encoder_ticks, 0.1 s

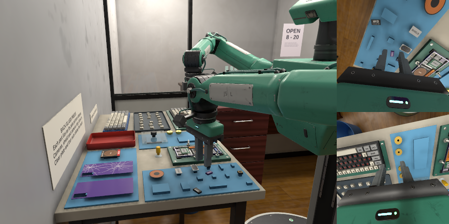R joints 132 51 -123 124 -68 78 -118, 459 -235 117, 0 0 -100, -2 100 0, 36. L joints 106 40 -102 113 103 -82 -88, 515 145 62, -3 -3 -100, 37 -93 2, 28. Torso joints 464. Base. Camera 692 735 377, -12 -95 -27, -99 13 -1
3553,2631,654,3457,1279,2940,702,36,3255,2507,886,3332,3214,1111,1046,28,464,0,0,2048

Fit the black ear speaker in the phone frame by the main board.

3552,2631,653,3457,1278,2939,702,36,3265,2551,866,3314,3200,1100,1040,28,464,0,0,2048
